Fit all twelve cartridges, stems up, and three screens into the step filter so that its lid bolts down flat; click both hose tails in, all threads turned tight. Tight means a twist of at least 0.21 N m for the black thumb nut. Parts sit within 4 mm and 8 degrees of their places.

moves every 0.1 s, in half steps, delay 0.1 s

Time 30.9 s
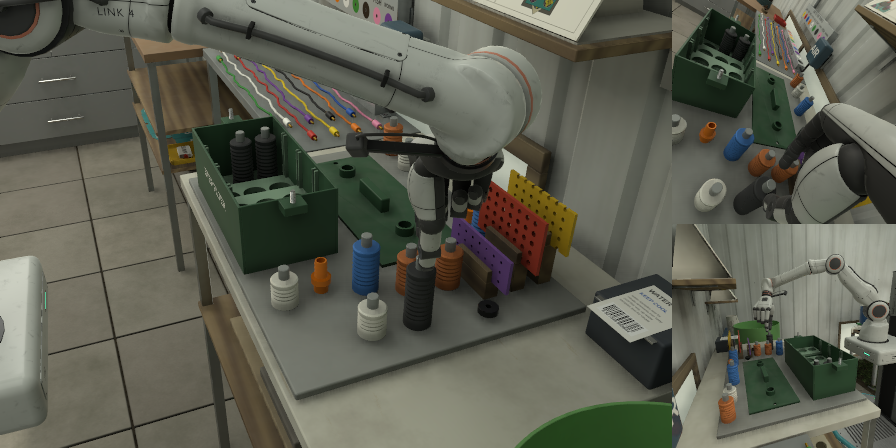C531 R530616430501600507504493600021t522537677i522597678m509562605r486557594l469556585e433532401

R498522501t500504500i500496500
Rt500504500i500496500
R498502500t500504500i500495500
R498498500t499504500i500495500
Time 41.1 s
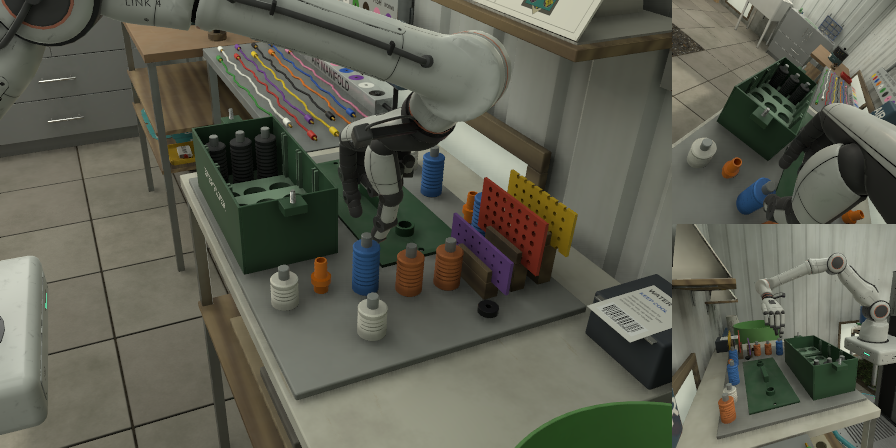C531 R512618450497600507453493588024t521535676i522599678m509562605r486557594l470555585e434533411

hold
hold
R499512498t500504501i499495500
R501524496
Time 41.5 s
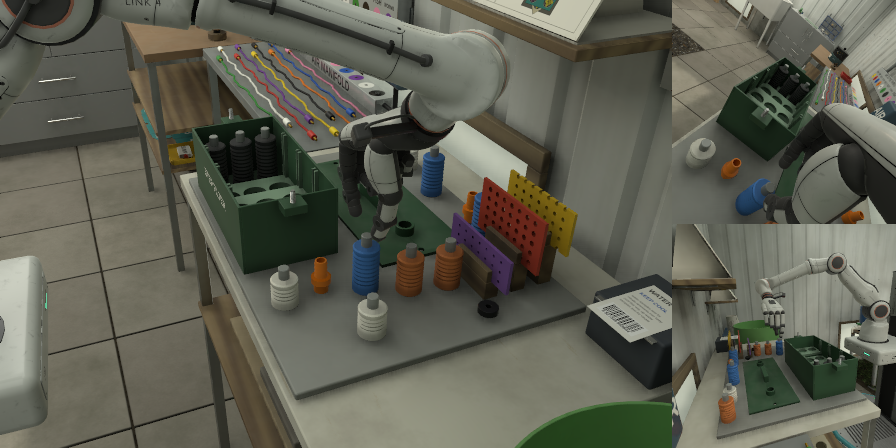C531 R512619450497600507453493588024t521535676i522598678m509562605r486557594l470555585e434532411

R500528498500502500500t500504500i500494500
R498522500t500506500i500494500
R498510500t500506500i500494500
Ri501494500
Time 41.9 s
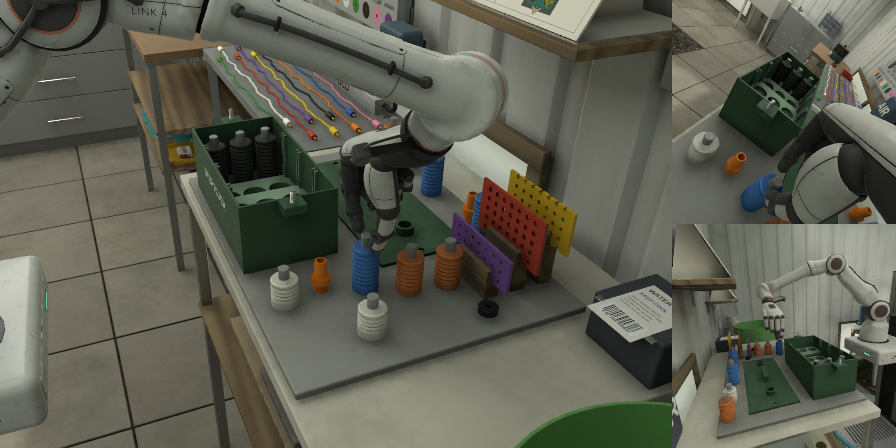C531 R512624450497600506454493589013t521542677i521591678m509562605r486557594l470555585e435534411

Rt500505500i501494500
Rt500505500i501494500
Rt500506500i501494500
Rt500506500i501494500
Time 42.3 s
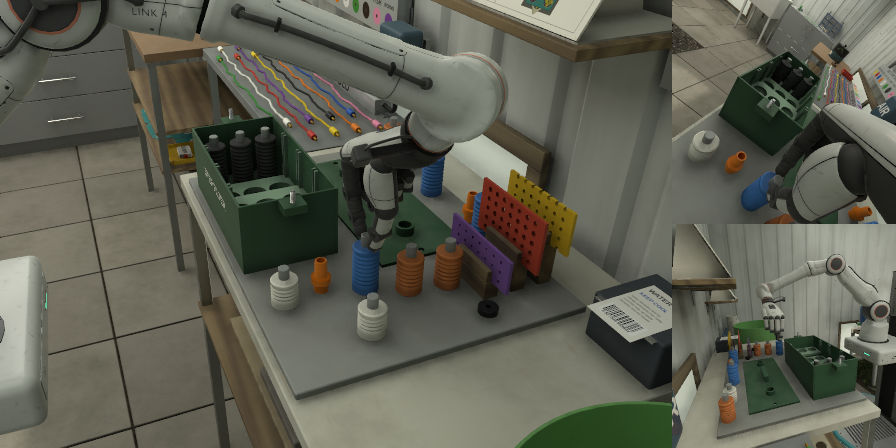C531 R513624450497600506454493589004t522548677i523583679m509562605r486557594l470555585e435534411

Rt500503499i500497499
Rt500507497i500493497m500500498r500500498l500500498
Rt501512496i502489496m500499495r500500496l501500496
Rt501513496i502487496r500500496
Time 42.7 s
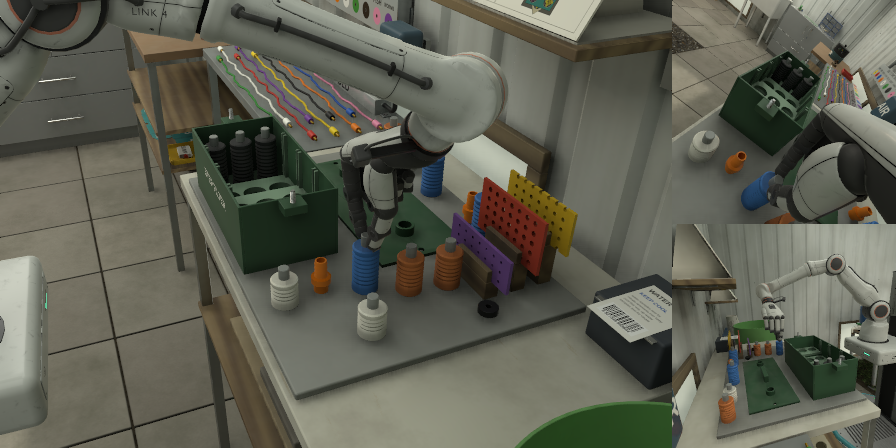C531 R513624450497600506454493589001t522549677i522582678m509562604r486557593l470555583e435534411

Rt501513496m500500495r500500496l501501496
Rm500500495r500500496l501501496
Rr500501496
Rm500500496r500501496l500501497
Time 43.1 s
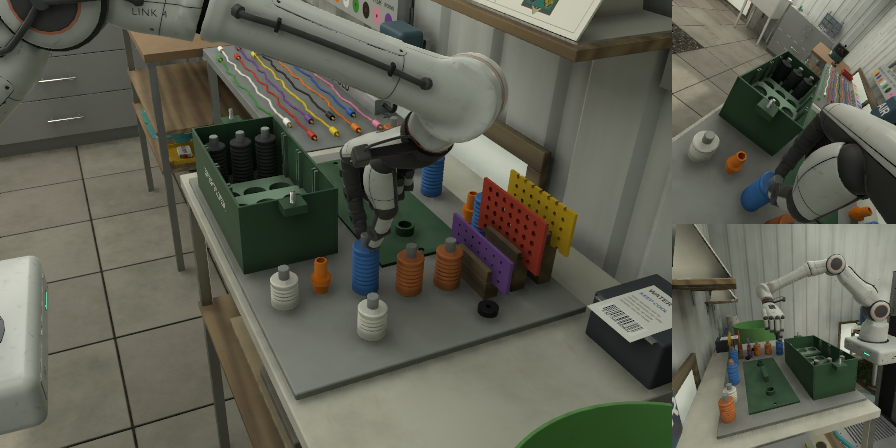C531 R513624450497600506454493589000t522550676i523581678m509561598r486557587l470556578e435534411

Rm500500496r500501496l500501497
R499498498
Rm500500496r499501497l500501497
hold
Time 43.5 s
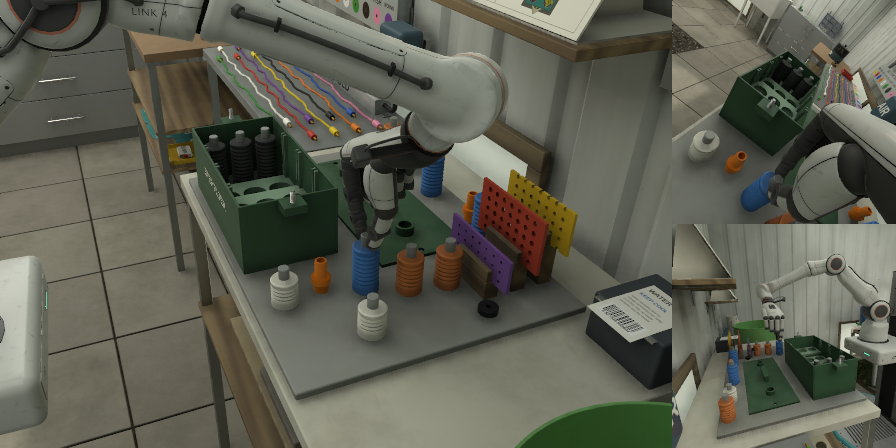C531 R513624450497600506454493589000t522550676i523581678m510562593r486558583l470558575e435534411

Rm500501497r499502498l500501498
hold
R498488500t500512496m500502498r500502498l500501499
R498474500
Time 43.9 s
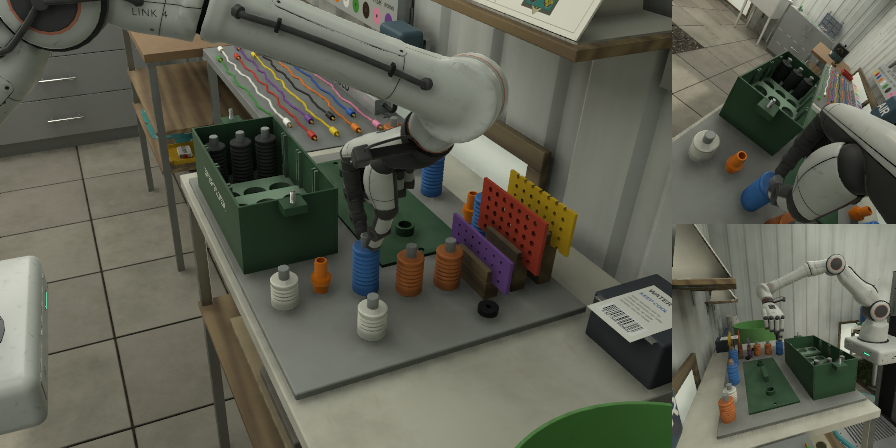C531 R513624449497600506454493589001t522550676i523581678m510563590r486560580l469559573e435534411

R495452505
R488430514
R481414528
R474408539500502500500
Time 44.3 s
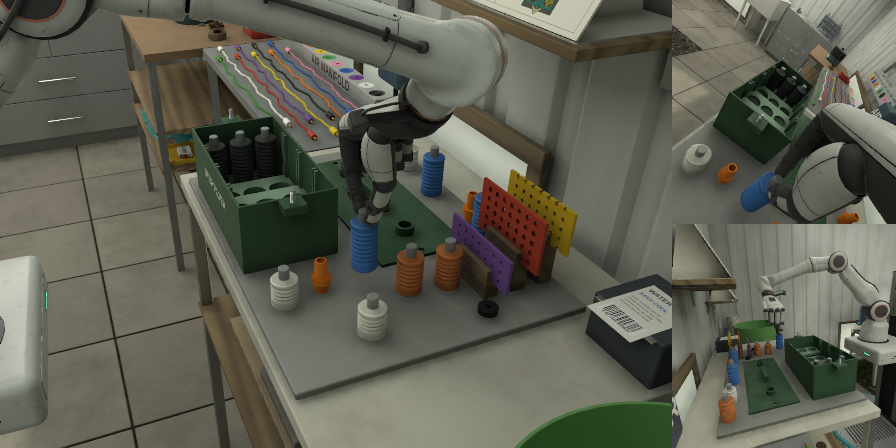C531 R511613452498600507454493589002t522550676i523581678m510564589r486560579l469560572e432531412

R468408546500504502500
R465412551500504502500
R462424561500504500500
R457438572
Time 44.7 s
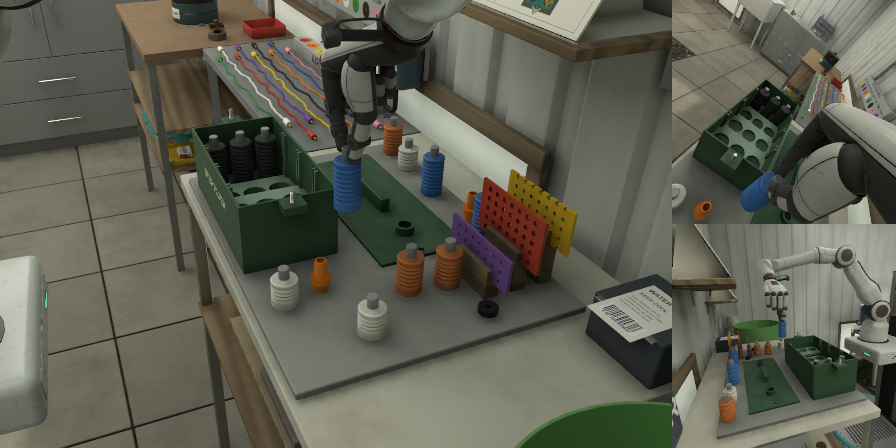C531 R504593463498600506456493590002t522550676i523581678m510564589r486560579l469560572e424525414

R454460579500502500500
R449476588502504500500
R446490592502504500500
R446496594502504500500
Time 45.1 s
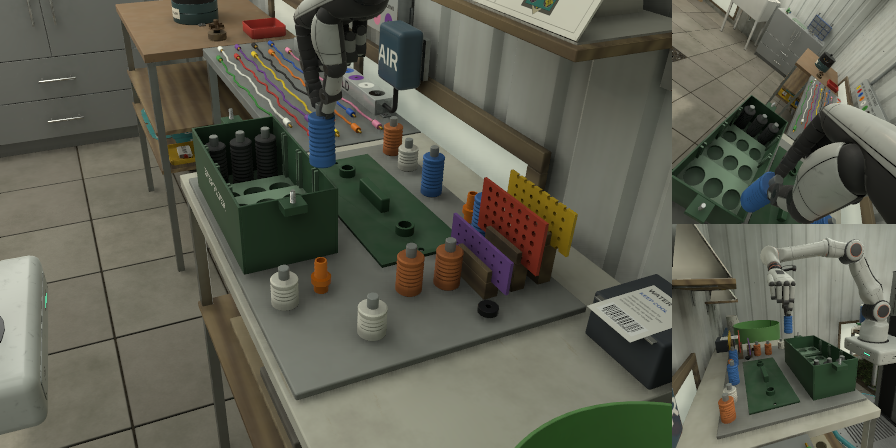C531 R494586481498600506459494591002t522550676i523581678m510564589r486560579l469560572e416521419

R446502594
R446506594502504499500
R449508590
R454510579
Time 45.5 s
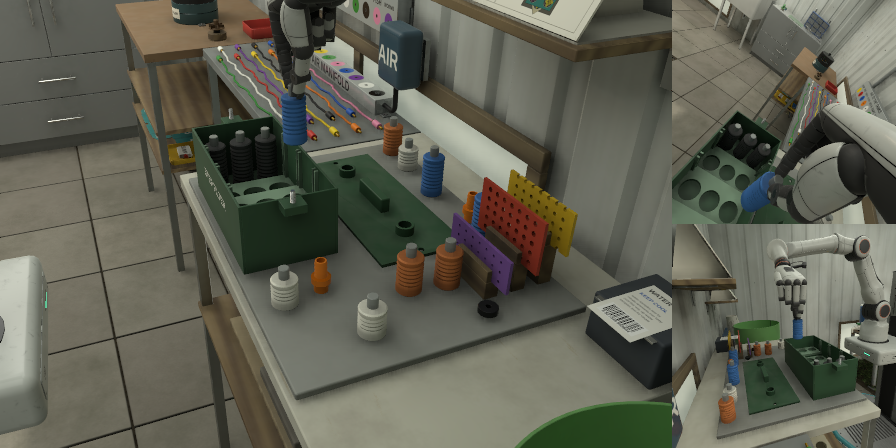C531 R483587502498600505461494592002t522550676i523581678m510564589r486560579l469560572e410518424

R464514563
R472514545
R484510525
hold
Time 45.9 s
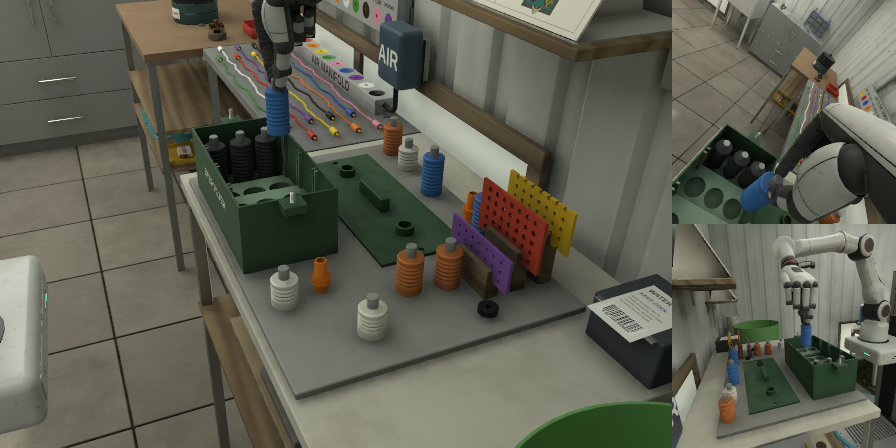C531 R476590515498600505461494592002t522550676i523581678m510564589r486560579l469560572e408518428

R500500498502502500500
hold
hold
R500514494504500501500
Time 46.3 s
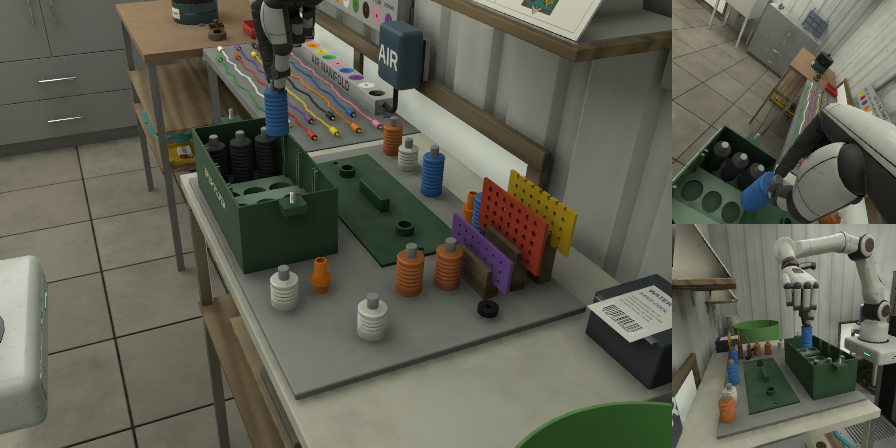C531 R476590516498600506462494592002t522550676i523581678m510564589r486560579l469560572e408518429

R501532494506500501500
R501554494503500503500
R501566496503500503500
R499578496
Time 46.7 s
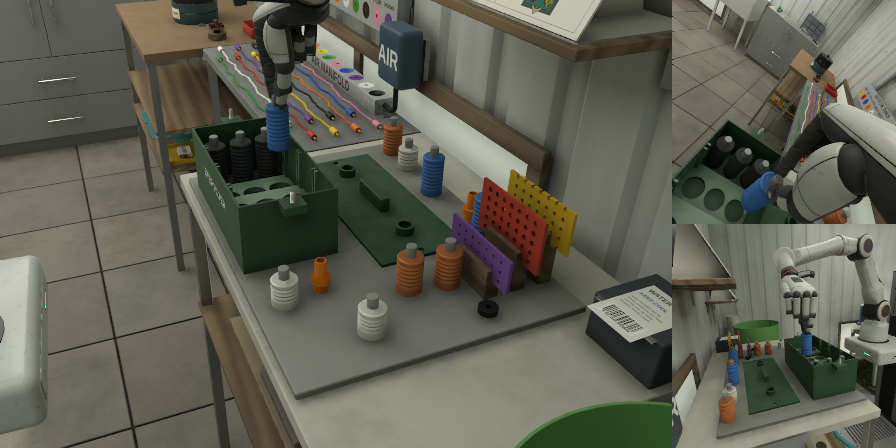C531 R476599515496600508462491592002t522550676i523581678m510564589r486560579l469560572e409519429

R499578496
R497564497
R497548497
R499532498
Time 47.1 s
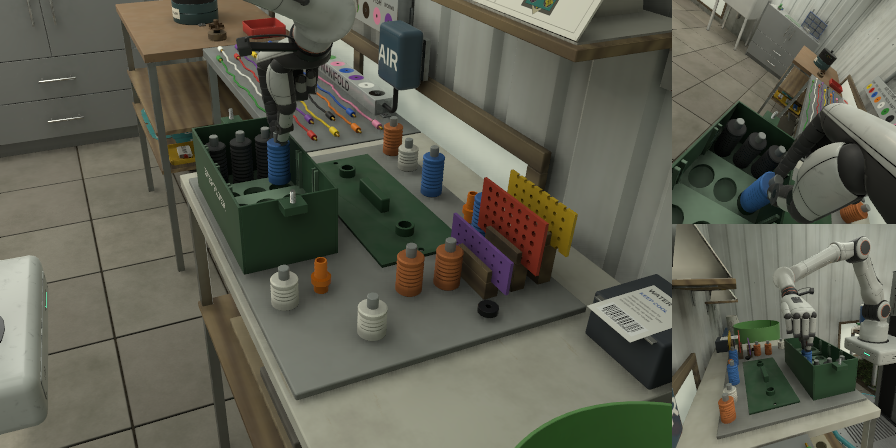C531 R476615515495599509462490592002t522550676i523581678m510564589r486560579l469560572e412521430

R499522498t500512497i502487496r500501500
R499510498
hold
hold
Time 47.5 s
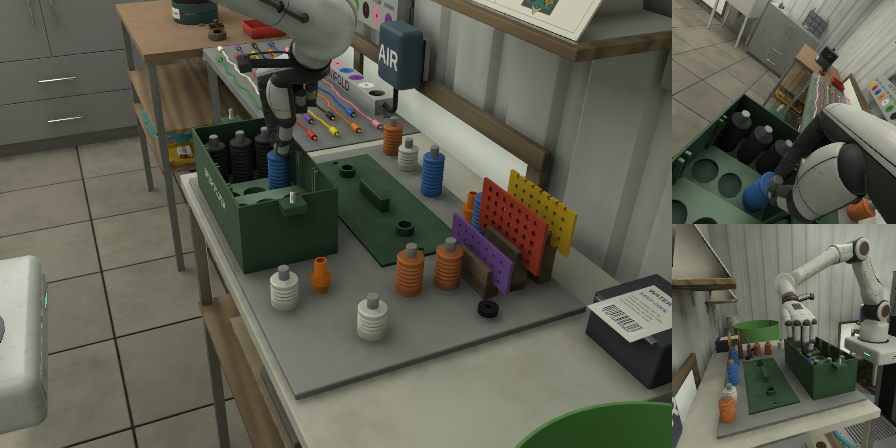C531 R476619515495599509462490592002t522550677i523581678m510564589r486561579l469560572e414522431

R499498498
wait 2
R499500498t500506498i501493498
Rt500499500i500499500
Ri500501500
R499498498t500499500i500502500
R499494498t500498500i500502500
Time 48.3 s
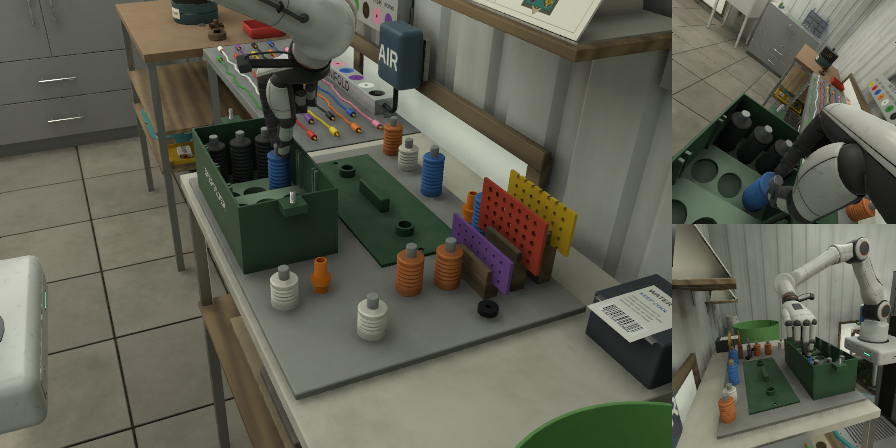C531 R476619515496599509462490592004t521548677i522582679m510564589r486561580l469560572e414522431

R499488498t500497500i499503500
R499474498t500492500i499509499m500498506r500497504l501498504
R501460496t500488500i499513499m500499506r500496505l500498504
R507456489i499512500m499499511r500499507l501497508
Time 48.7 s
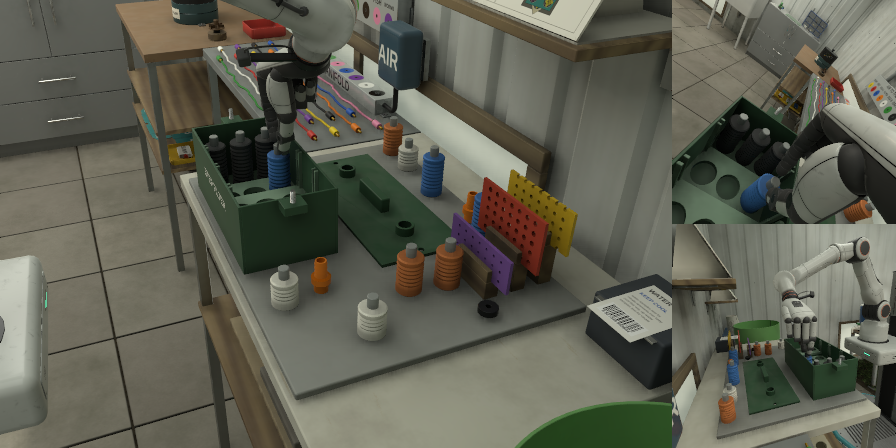C531 R476616515496599509462490592012t521542677i522589678m510563592r486559582l469558574e413522431

R516462477t500495500m499500506r500499505l500499505
R534472455i500502500m499501505l501500505
R551480434m500500503r500500503l501500502
R561490422498500500500m500500503r500500503l501500502
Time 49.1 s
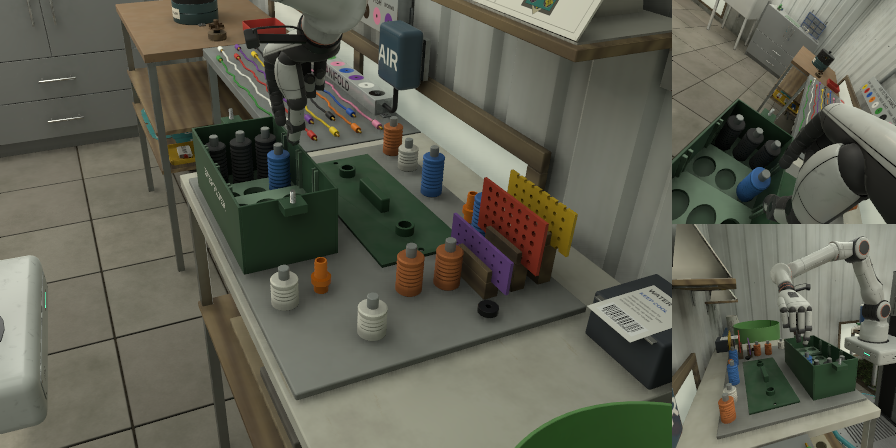C531 R482609508496599510462490592025t521535677i521599678m509563600r486557588l469557581e413521428

R566496416m500500503r500500503l500500502
R569498414m500500503r500500503l500500502
R569504414498500500500r500500503l500499502
R567508414m500500502l501499501
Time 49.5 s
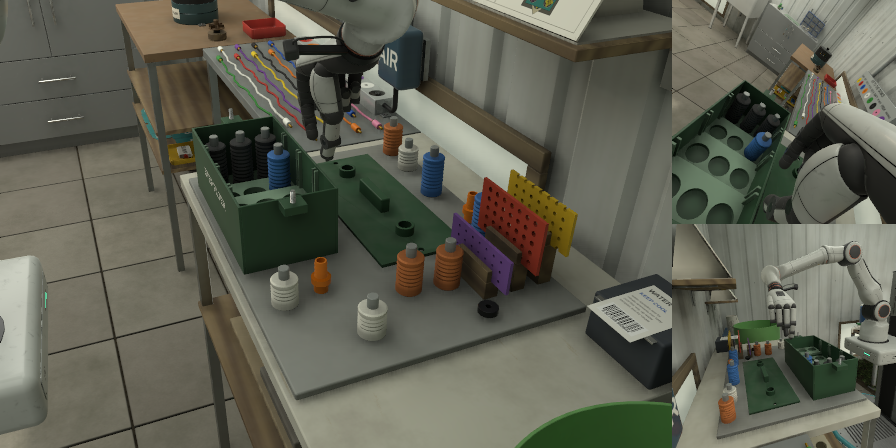C531 R496608491496599509462490592024t521535677i522599678m509562604r486557592l469556584e420524424

R567512414
R567516414
R565518411497500497500
R562522415
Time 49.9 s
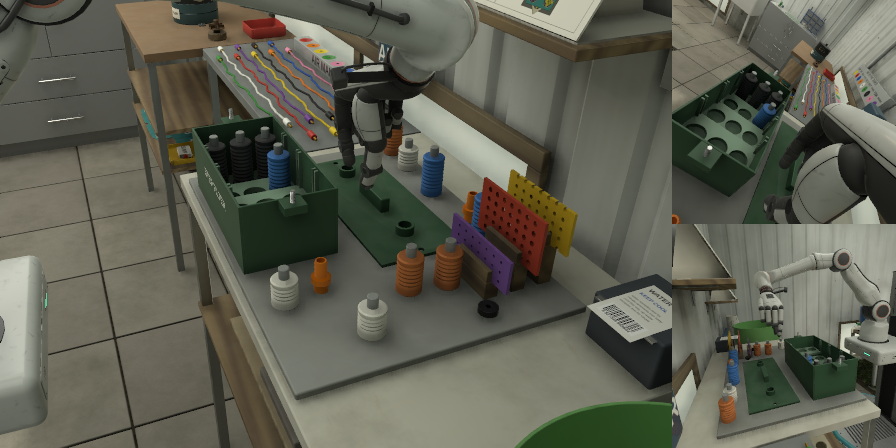C531 R511611472497600509462490592024t521535677i522599678m509562605r486557594l470556584e430530419

R562526416
R560536424
R551540436
R534536455
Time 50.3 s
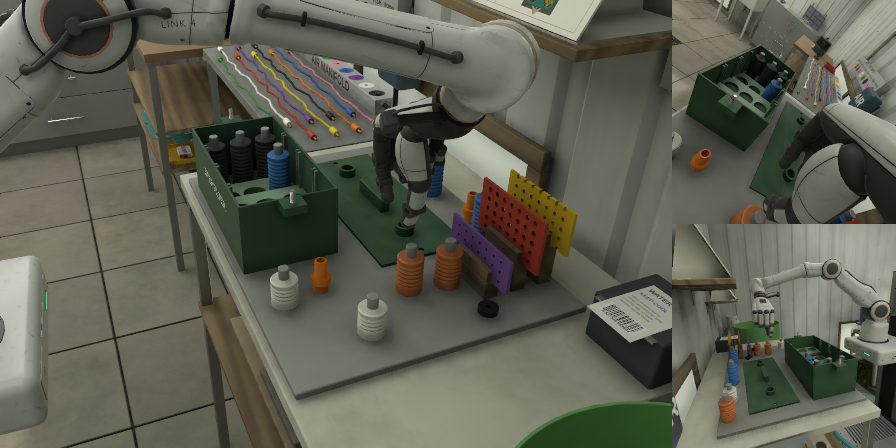C531 R525618454497600508462491592024t521535677i522599678m509562605r486557594l470556584e441540413

R519526472
R509514488
R501504496
hold
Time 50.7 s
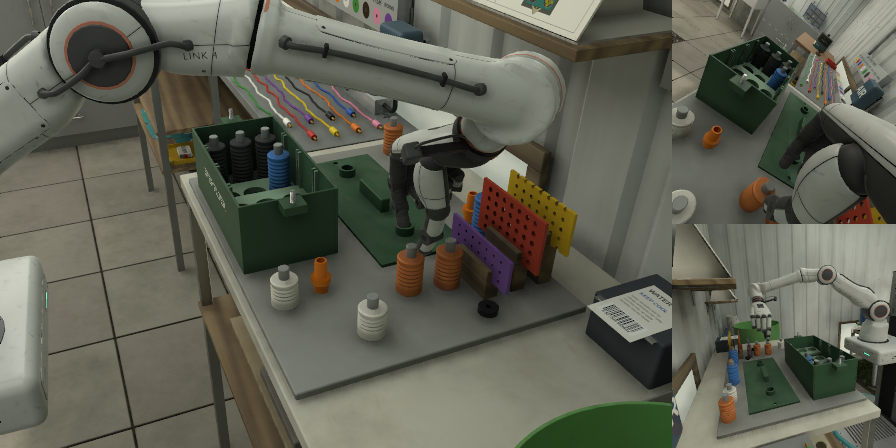C531 R529623449497600508462492592024t521535677i522599678m509562605r486557594l470556584e446546410

hold
R498510501498500500500t500504500i500497500
R498520501496500499500t500506500i500495500
R498524501
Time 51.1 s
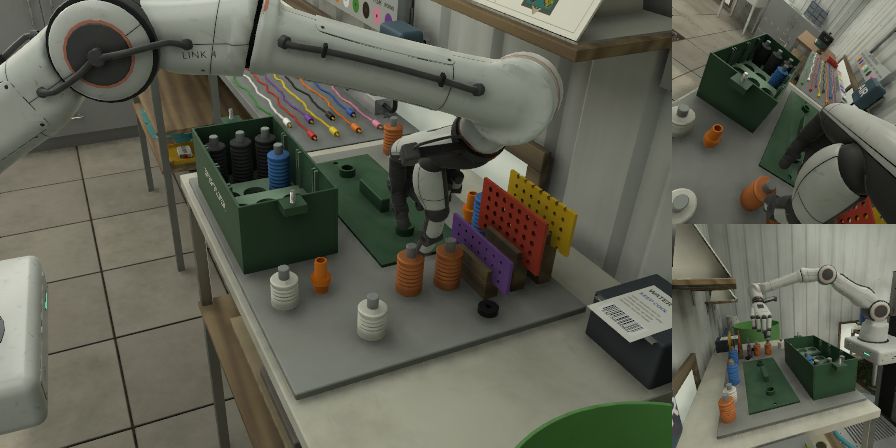C531 R529624449498600507462493592022t521537677i522597678m509562605r486557594l470556584e446546410

R498520501t500505500i500495500
R496512499t500505500i500495500
Ri500495500
Rt500505500i500495500
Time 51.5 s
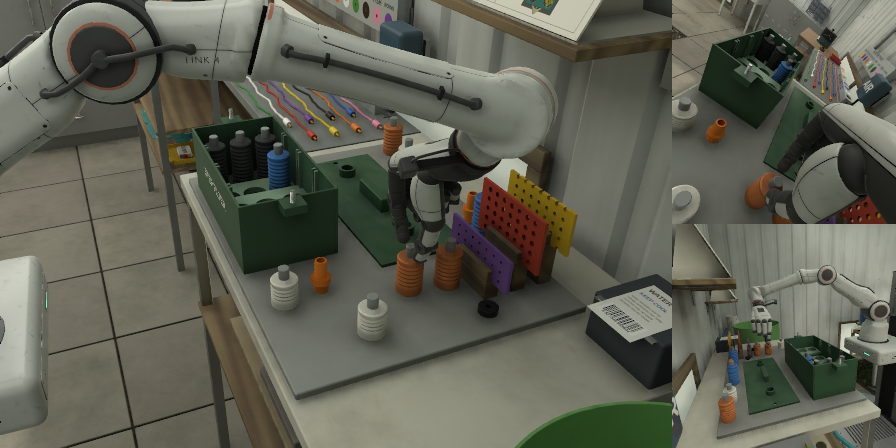C531 R528628449498600506462494592012t521544677i522591678m509562605r486557594l470556584e446547411

Rt500505500i500495500
Rt500505500i500494500
Rt500505500i501494500
Rt500505500i501494500
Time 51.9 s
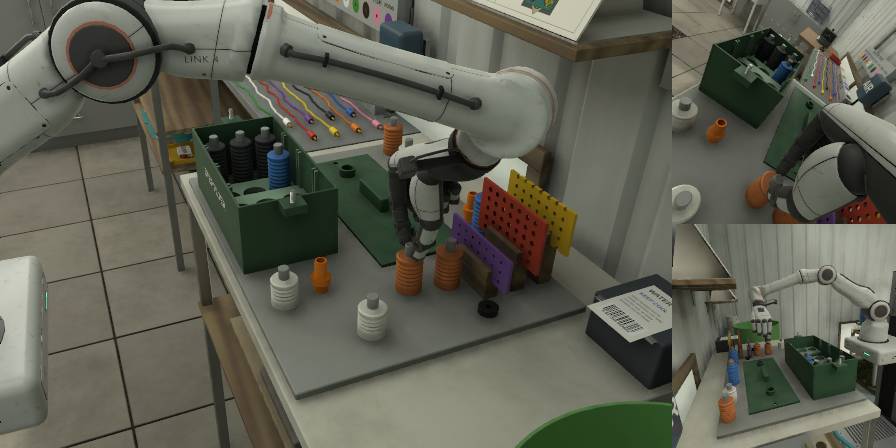C531 R528628449498600506462494592003t522549677i522585679m509562605r486557594l470556584e446546411

Rt500503499i500497499
Rt501508497i501493497m500500497r500500498l500500498
Rt501512496i502489496m500499495r500500496l501500496
Rt501513496i502488496r500500496
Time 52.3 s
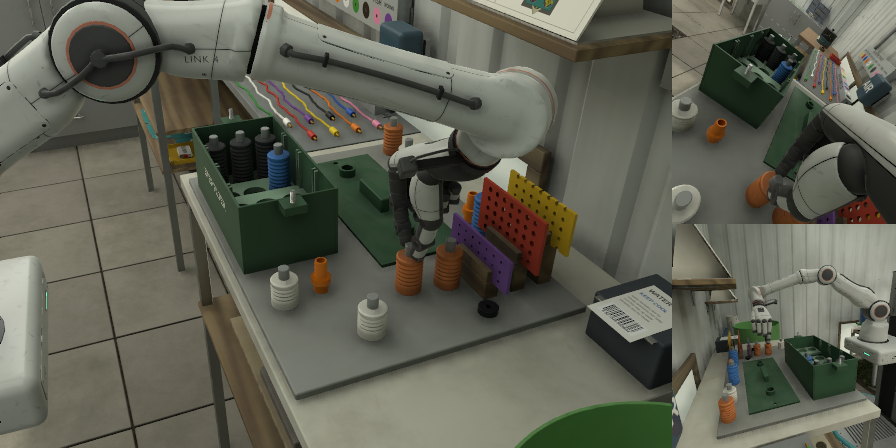C531 R528628449498600506462494592001t522550677i523583678m509562604r486557592l470556583e446546411

Rt501513496i502488496m500500495r500500496l501501496
R498494500m500500495r500500496l501501496
R498482500r499500496
R497468503m500500496r499501496l500501497
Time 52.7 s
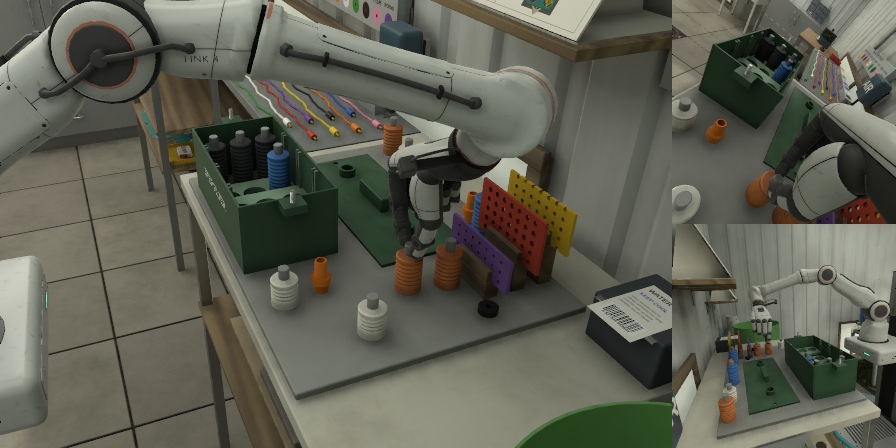C531 R528628449498600506462494592000t522551677i523583678m509562597r486557587l471557578e446546411

R486452515m500500496r500501496l500501497
R474440531
R463432549m500500496r500501497l500501497
R460428562
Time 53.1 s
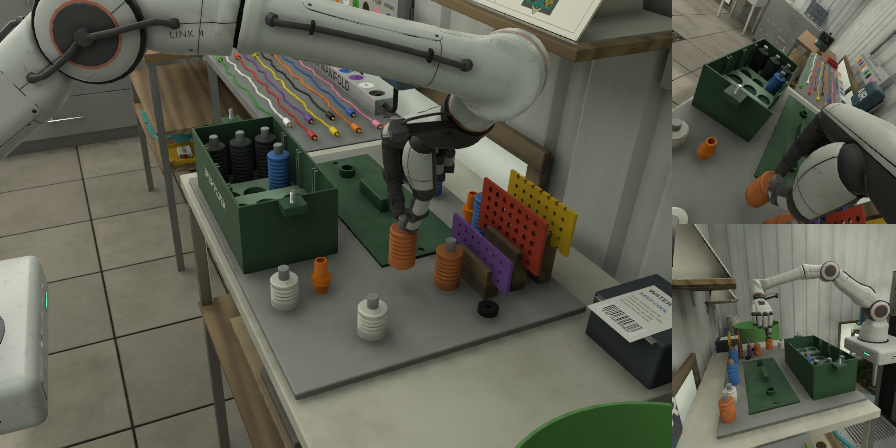C531 R525617454498600506462494592000t522551677i523583678m509562593r486558583l470558575e442542412

R458428570m500501497r499502498
R460430570
R455434571
R448438569m500501499r500502499l500501499
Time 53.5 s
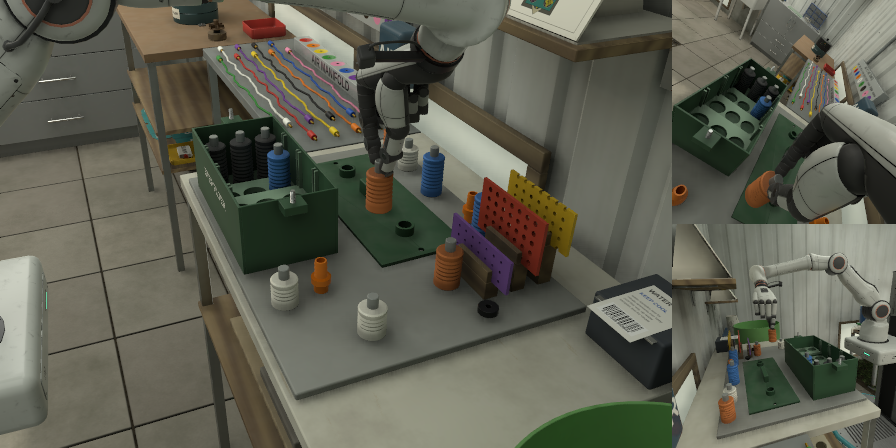C531 R516602469498600505462494592001t522551676i523583678m509563590r486560580l469559573e434534417

R436448568
R426458566
R419474560
R416486557
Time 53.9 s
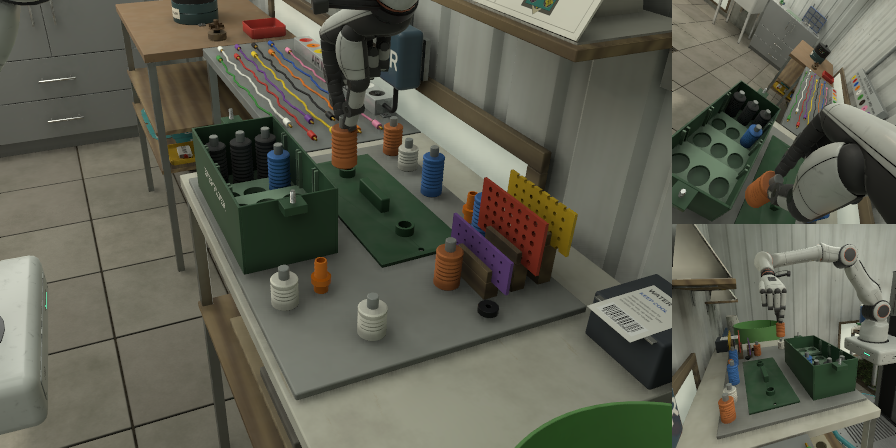C531 R502592484498600505462494592001t522551676i523583678m509564589r486561580l469560572e424526421

R419498554
R431508547
R448514536
R468512523
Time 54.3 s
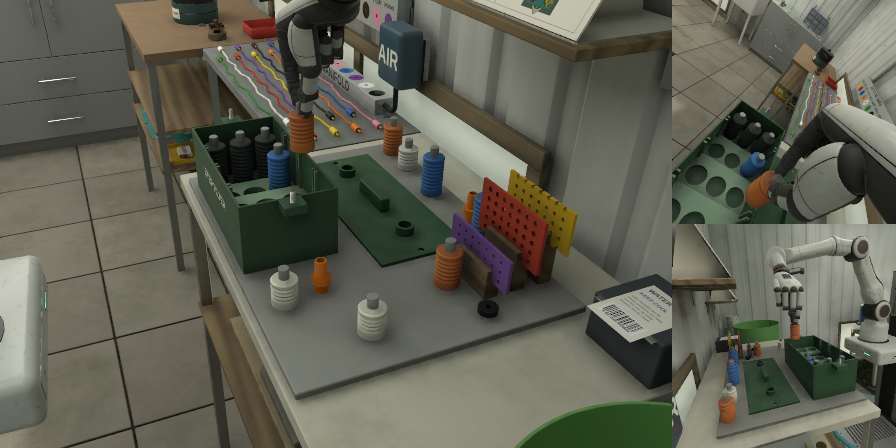C531 R486593496498600505462494592001t522551676i523583678m509564589r486561580l469560572e412519423

R485506509
hold
hold
hold
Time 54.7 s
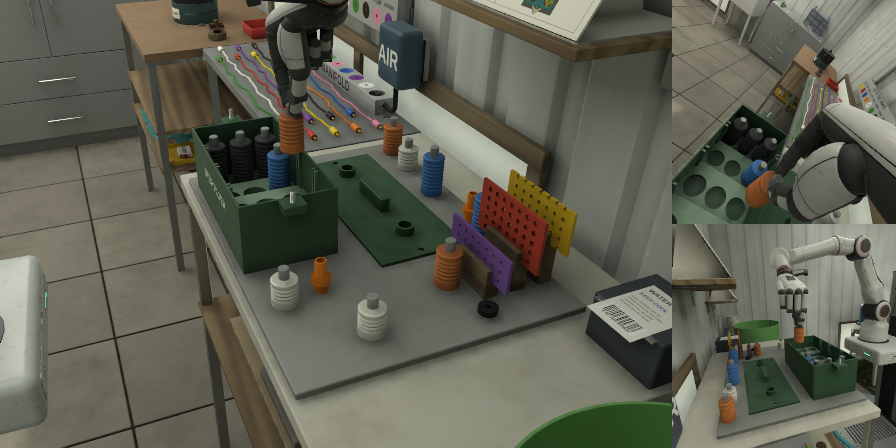C531 R483594498498600506462494592001t522551676i523583678m509564589r486561580l469560572e409518423

R499498498
R499500498
R499516496
R500538492500500502500
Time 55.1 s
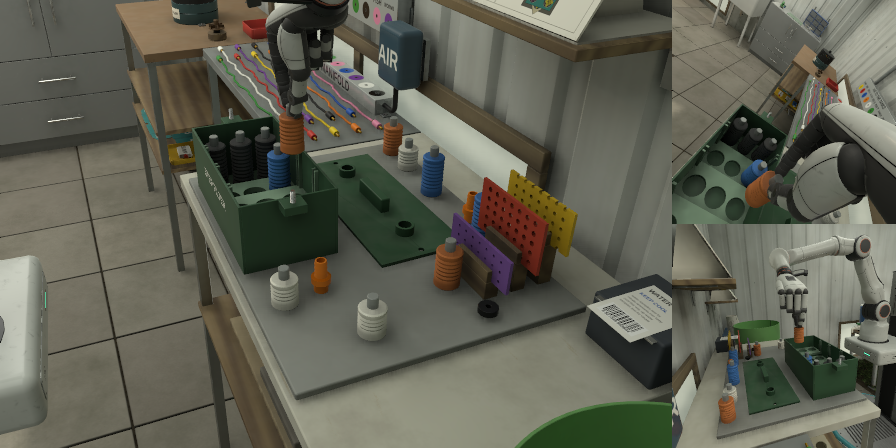C531 R484595498498600506462494592001t522551676i523583678m509564589r486561580l469560572e409518423

R500564492
R501582496501500502500
R499576498
R497564497
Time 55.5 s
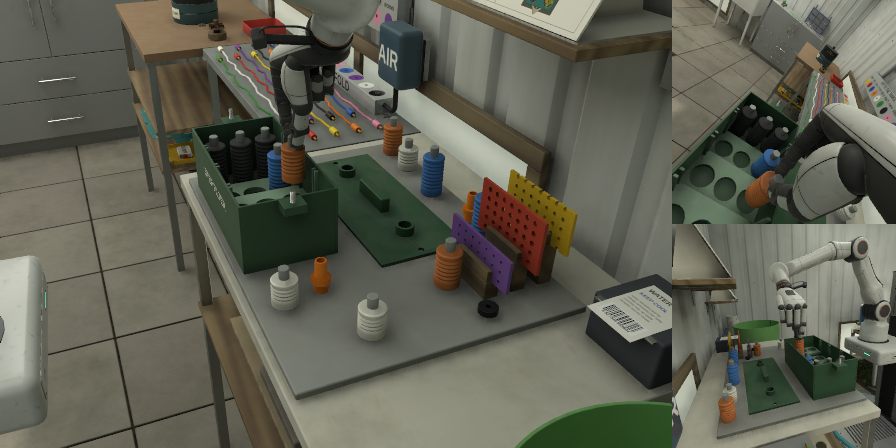C531 R484610498496600506462493592001t522551676i523583678m509564589r486561580l469560572e413520424

R497544497t502512496
R499530498
R499514498
hold
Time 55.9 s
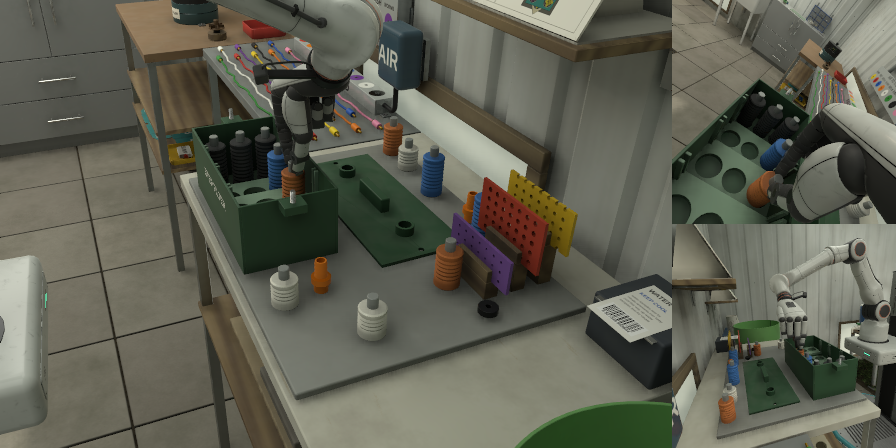C531 R484619497496600506462493592001t522551676i523582678m509564589r486561580l469560572e415521425

hold
R498498500t502510497i501491497
Rt500503499i500497499
Rt500499500i500501500
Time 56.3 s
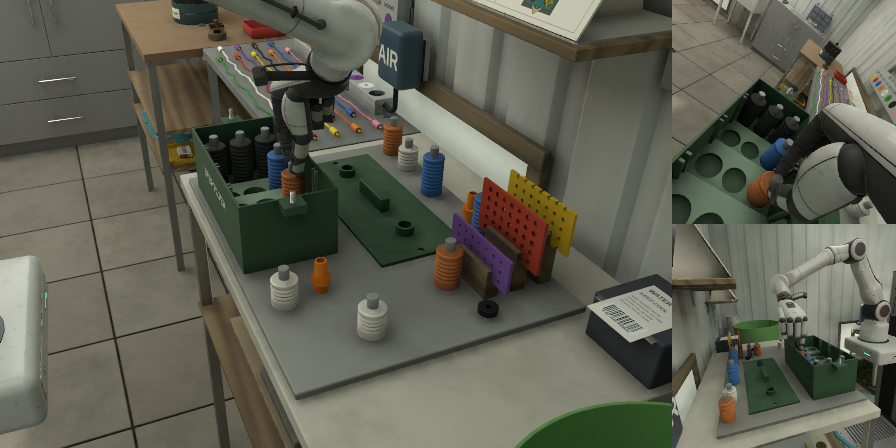C531 R484619497496600506462493592002t522550676i523583678m509564589r486561580l469560572e415521425

Rt500499500i500501500
R500494498t500498500i500502500
R500490498t500498500i500502500
R499474498t500495500i499506500m500499502r500499502l500499502
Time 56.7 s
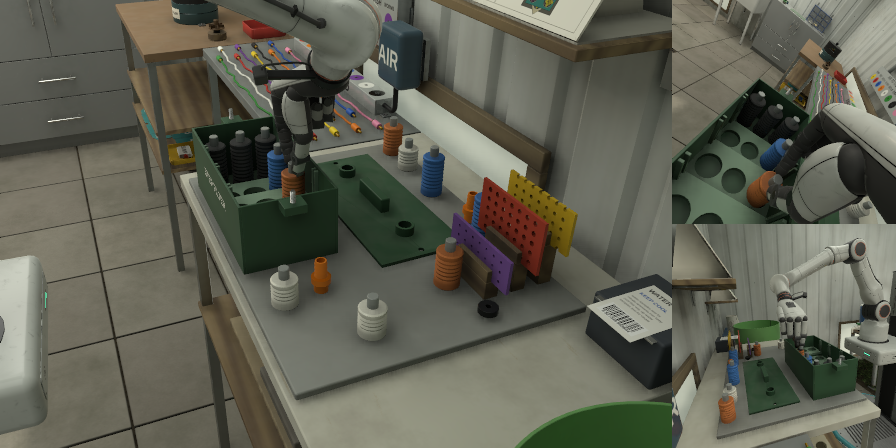C531 R484619497496600506462493592005t522548677i523585678m509564589r486561580l469560572e415521425

R500460498t500490500i499511500m500500503r500500505
R508456492t500489500i499511500m500498510r500498505l501497507
R521460481500502500500m500499506r500495506l501498504
R544470464500506500500m499499509r500497506l501498507
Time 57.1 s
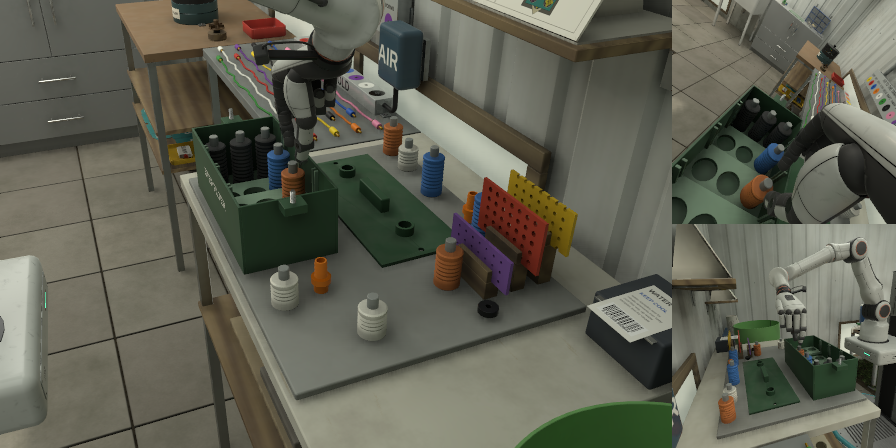C531 R485611496497600506462493592021t522537677i522596678m510562596r486559585l469557577e414520425

R564482448500508500500m499500508r500498505l501499506
R579496439500510500500l501499506
R584502434500512498500r500500503l501500503
R585510432500514498500
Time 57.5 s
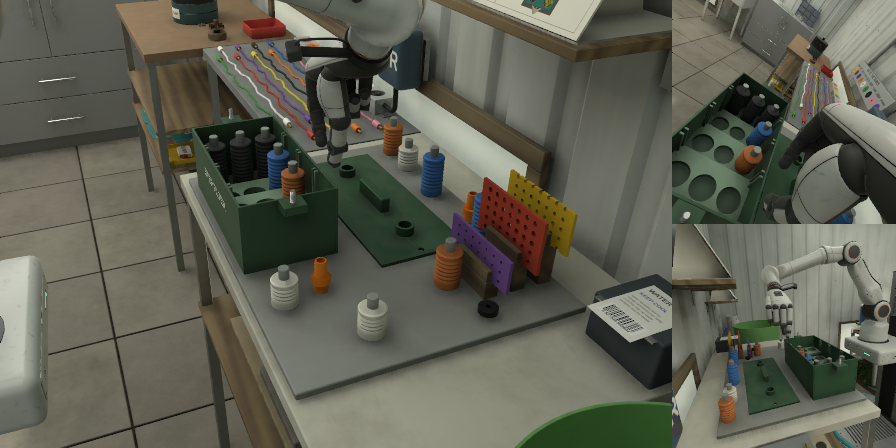C531 R500608485497600507468493594023t522535676i522598678m509562605r486556591l470555584e420523422

R587514431499514498500r500501502
R584518434499512498500
R587520433499512498500
R587522431500512498500
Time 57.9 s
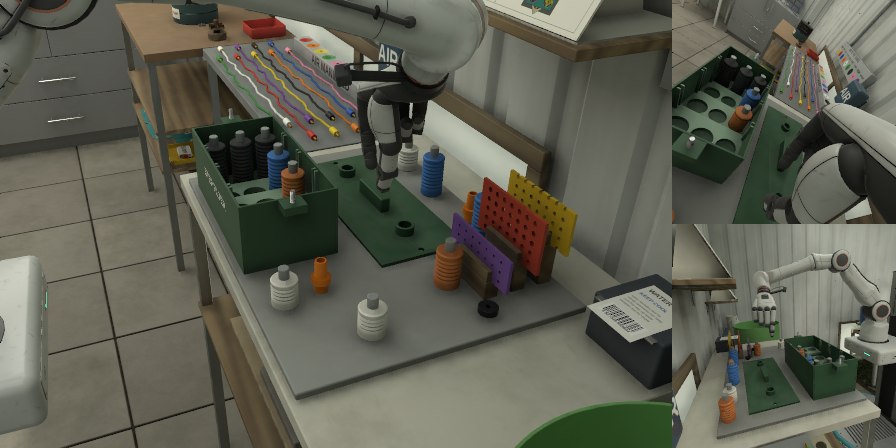C531 R519611471498600507477493597023t522535676i522598678m509562605r486557593l470556585e431531418

R584526434500512498500
R579530441499510498500
R568534451499506496500
R548532465499504496500
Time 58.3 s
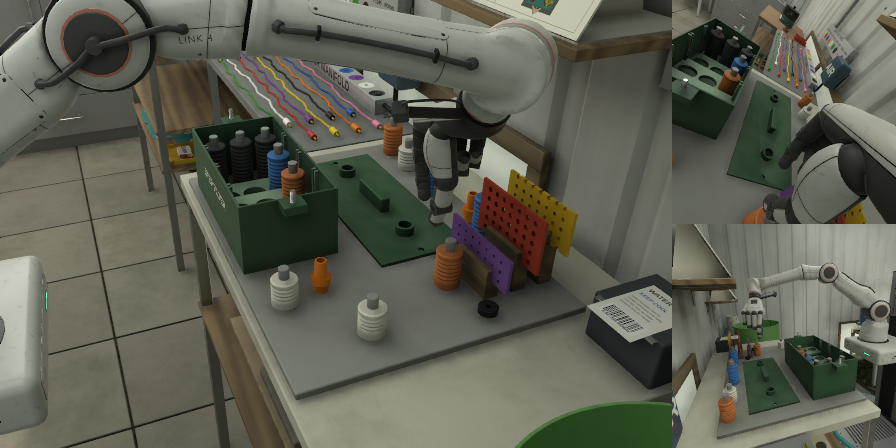C531 R537618457499600507485493599023t522535677i522598678m509562605r486557593l470556585e444544413

R530524479
R515512491
hold
hold
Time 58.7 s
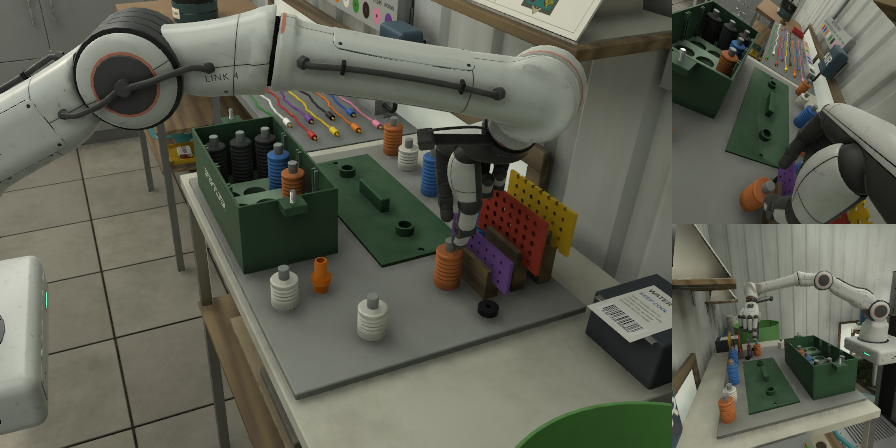C531 R543623452500600507486493599023t522535677i522598678m509562605r486557593l470556585e450553411

hold
hold
R498510501500500500500t499502500i499497500
R498522501t499505500i499495500
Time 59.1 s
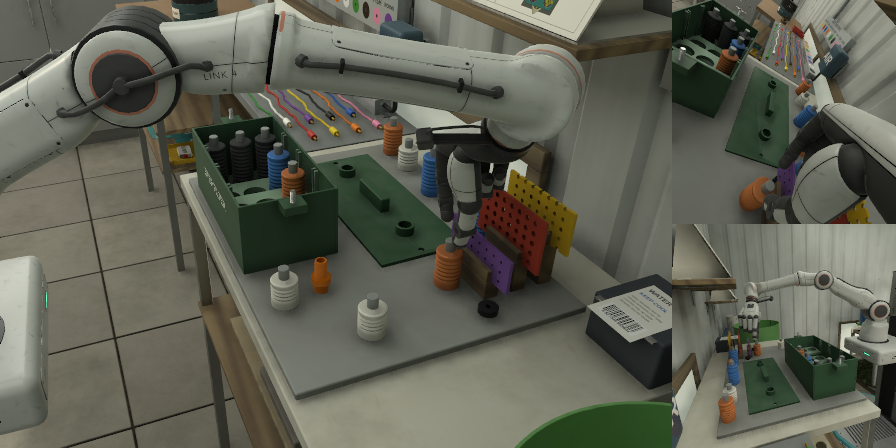C531 R543622453500600507486493599023t522535677i522598678m509562605r486557593l470556585e450553411

R498528501i500494500
R498522500t500504500i500494500
R498512500500500500500t500504500i500494500
Rt500504500i500494500
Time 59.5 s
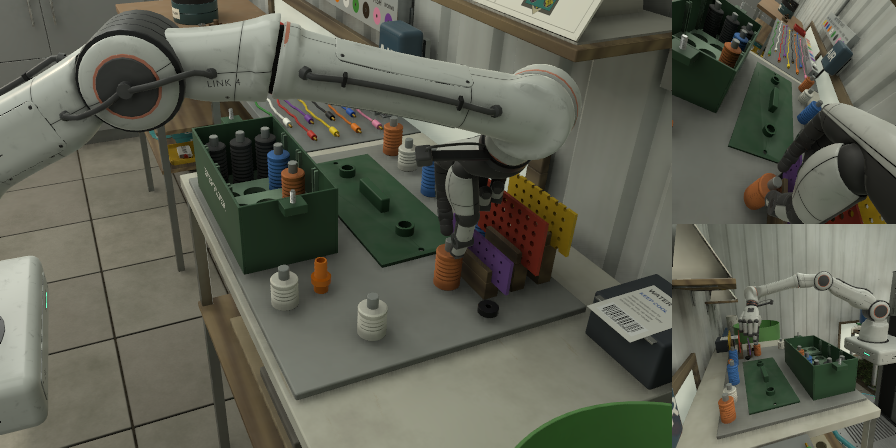C531 R543628453500600507486493599015t521541677i522592679m509562605r486557593l470556585e451554411

Rt500504500i500493500
Rt500504500i501493500
Rt500504500i501493500
Rt500504500i501493500
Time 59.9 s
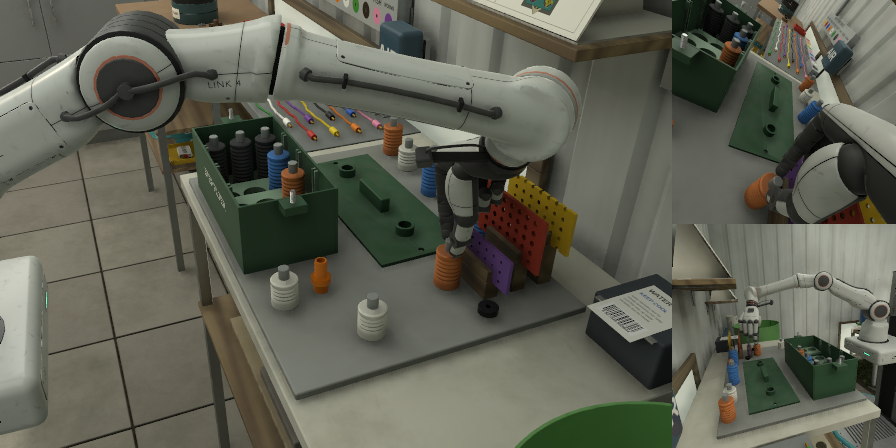C531 R543628453500600507486493599006t521546677i522583679m509562605r486557593l470556585e451554411

Rt500501500i501493500
Rt500503499i500495498
Rt501508497i501492496m500500497r500501497l500500497
Rt502514496i502489495m500500495r500500496l501500496
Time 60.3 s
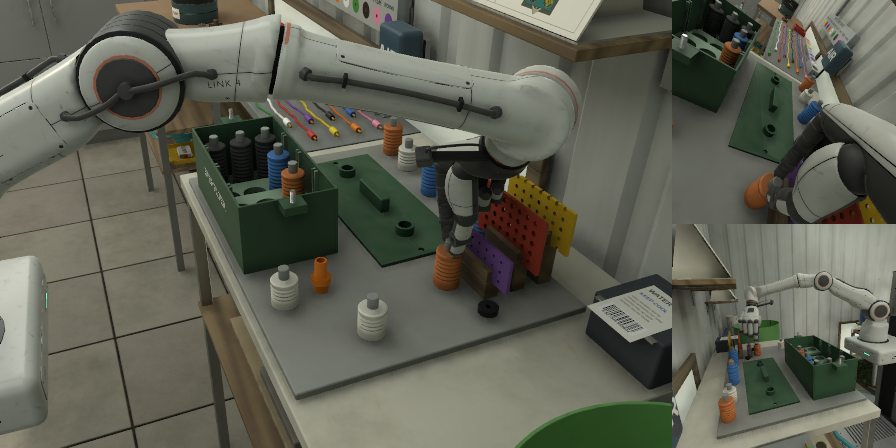C531 R543628453500600507486493599003t521546677i523579679m509562605r486557593l470556585e451554411

Rr500500496
Rm500500495r499500496l501501496
R498494500m500500496r499500496
R496482499m500500496r500501496l500501497
